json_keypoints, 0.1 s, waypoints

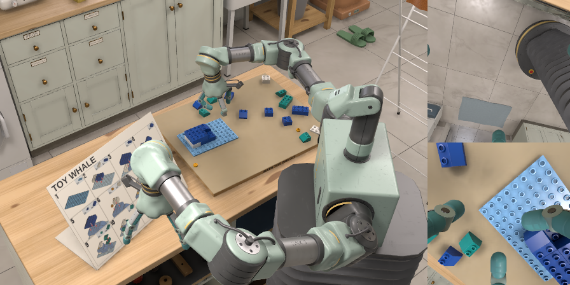R 422 -509 988, -16 -9 -98, 55 82 -16, 61, tips 0 -47 147, 29 16 135, -30 17 137. L 507 219 1199, 0 0 -100, 0 -100 0, 142, tips 0 82 147, 71 -41 147, -71 -41 147. Base. Camera 300 1015 2253, 7 -73 -68, -99 -10 1
{"right": {"points": [441.8, -499.1, 1106.4, 400.0, -542.4, 995.1, 444.3, -476.2, 981.9], "thumb": [0.0, -47.3, 146.6], "index": [28.9, 16.4, 135.3], "middle": [-29.9, 17.1, 136.7]}, "left": {"points": [507.7, 219.1, 1319.1, 507.4, 138.2, 1199.0, 507.4, 300.3, 1199.1], "thumb": [0.0, 82.0, 146.6], "index": [71.1, -41.1, 146.5], "middle": [-71.1, -41.0, 146.5]}, "base": [0.0, 0.0, 0.000]}

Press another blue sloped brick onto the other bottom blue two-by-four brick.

{"right": {"points": [427.7, -518.8, 1105.5, 389.2, -562.3, 994.8, 419.3, -500.1, 982.2], "thumb": [0.0, -35.3, 136.6], "index": [26.8, 14.9, 132.4], "middle": [-26.7, 15.1, 132.3]}, "left": {"points": [507.5, 219.5, 1319.3, 507.4, 138.5, 1199.3, 507.3, 300.6, 1199.3]}}
